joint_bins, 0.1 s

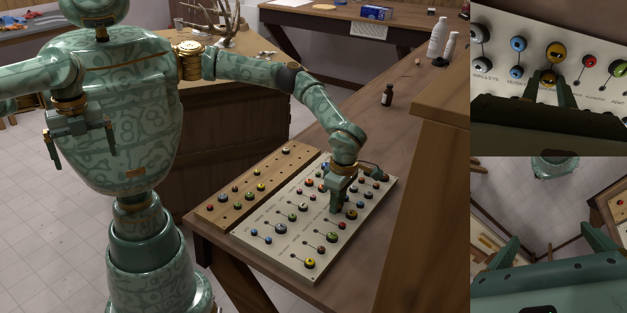R joints 115 38 -85 127 -105 116 -128, 324 -127 236, 0 0 -100, 0 100 0, 110. L joints 86 54 -93 64 -117 93 6, 539 455 14, 0 -1 -100, 40 -92 1, 29. Torso joints 378. Base. Camera 1139 -138 699, -76 36 -54, 45 89 -3

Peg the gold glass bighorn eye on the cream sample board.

128 128 128 128 128 128 128 255 128 128 128 128 128 128 128 91 128 128 128 128
